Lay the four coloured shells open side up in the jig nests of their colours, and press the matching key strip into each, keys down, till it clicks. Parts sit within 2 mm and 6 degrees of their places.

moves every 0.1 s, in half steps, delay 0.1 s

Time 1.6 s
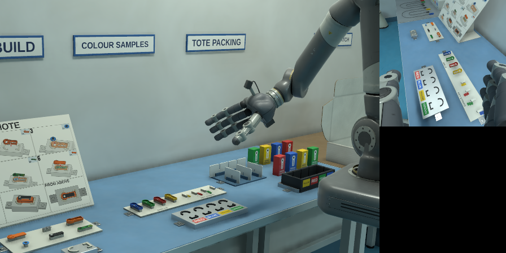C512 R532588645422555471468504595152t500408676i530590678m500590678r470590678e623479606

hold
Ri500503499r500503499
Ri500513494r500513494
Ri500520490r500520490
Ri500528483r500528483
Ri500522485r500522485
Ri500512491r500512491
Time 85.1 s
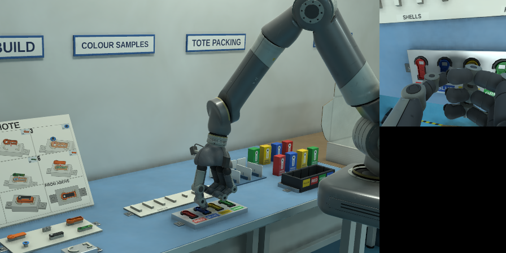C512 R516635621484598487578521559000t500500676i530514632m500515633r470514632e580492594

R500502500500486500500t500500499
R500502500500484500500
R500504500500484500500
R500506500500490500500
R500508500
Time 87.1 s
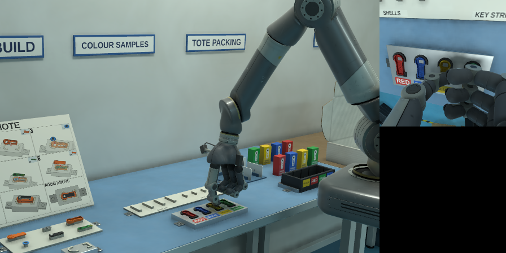C512 R526636629484598486572521566000t500501676i530514632m500515633r470514632e583491600

Rt500499501
hold
Rt500498501
hold
hold
hold
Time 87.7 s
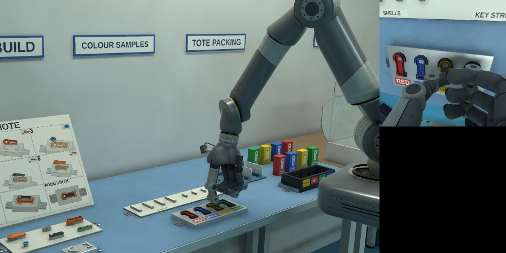C512 R526636629484598486572521566000t500501675i530514632m500515633r470514632e583491600

hold
Rt500498502
hold
Rt500497502
hold
Rt500497502
hold
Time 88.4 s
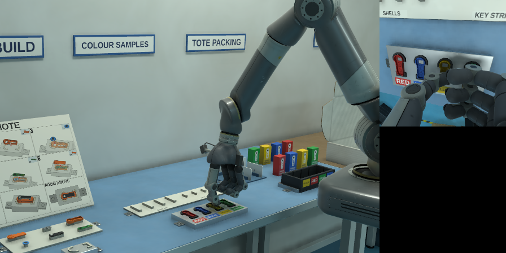C512 R526636629484598486572521566000t500501675i530514632m500515633r470514632e583491600

hold
R505490504
R513474511
R531476527t500499500
R546492542t500501499
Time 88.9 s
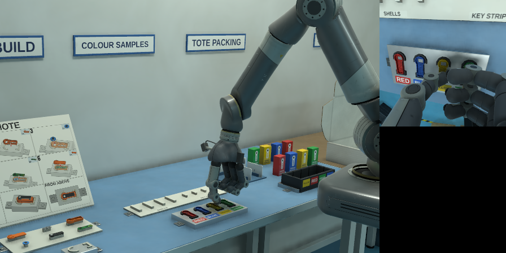C512 R528633631484598486572521566000t500498677i530514632m500515633r470514632e587489600

R539510537500500500500
R524520522
R510518509
R503512503t500501500
R500508500
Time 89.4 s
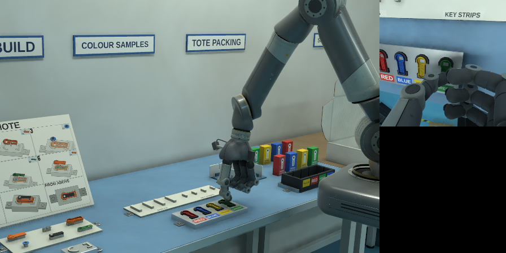C512 R535635638484598486572521566000t500499676i530514632m500515633r470514632e587489604

R500508500
R500508500
hold
hold
hold
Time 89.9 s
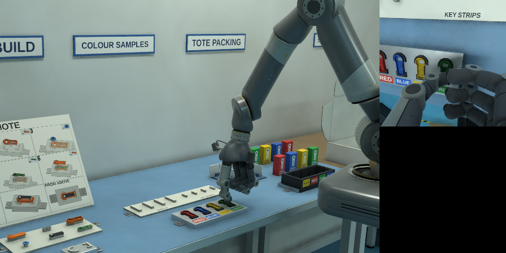C512 R535636638484598486572521566000t500500676i530514632m500515633r470514632e587489604

hold
hold
Rt500499501
hold
R502496501
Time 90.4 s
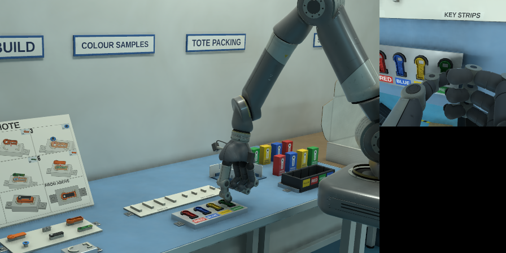C512 R535636638484598486572521566000t500501675i530514632m500515633r470514632e587489604

R502478501
R493454496504500501500
R484434491509500505500
R475426486514502509500
R465422485518502510500
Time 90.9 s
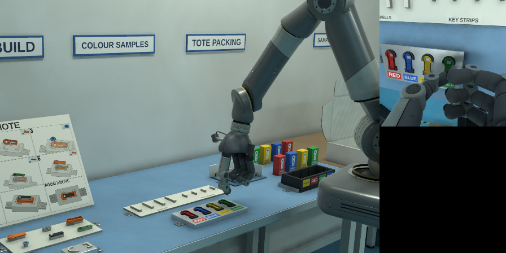C512 R533625637482598491572520566000t500500676i530514632m500515633r470514632e599484598

R461426484520502510500
R459436483519504512500
R467450485517502512500
R476466488514502509500
R485480493
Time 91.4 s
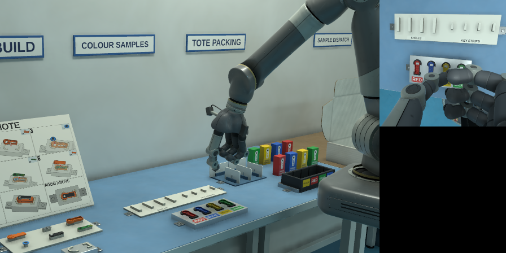C512 R523607633471595508572516568000t500500676i530514632m500515633r470514632e614480595

hold
R498500499502500501500
hold
R500500500
hold
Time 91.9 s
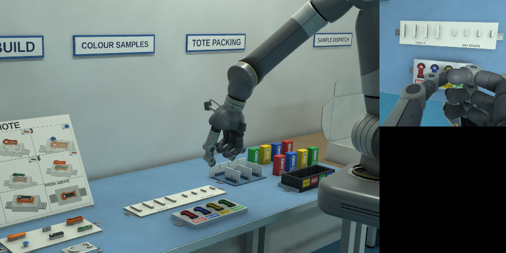C512 R522606633470595511572515568000t500500676i530514632m500515633r470514632e614479594

Rt500494502i500502506m500501506r500502506
Rt500470509i500514528m500513528r500514528
Rt500440508i500544545m500543544r500544545
Rt500425501i500564538m500564537r500564538
Rt500432492i500557518m500557518r500557518
Rt500455490
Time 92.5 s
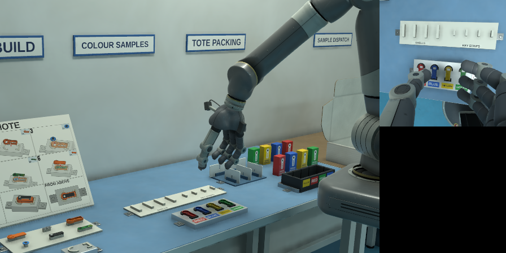C512 R522606633470595511572515568077t500452686i530553677m500553677r470553677e614479594

Ri500512499r500513498
Ri500508498m500507498r500508498
Ri500506499m500505499
hold
hold
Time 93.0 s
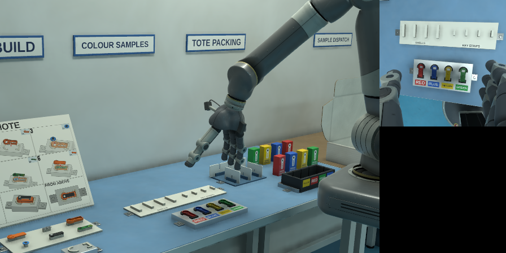C512 R522606633470595511572515568152t500408676i530590678m500590678r470590678e614479594

hold
hold
hold
hold
hold
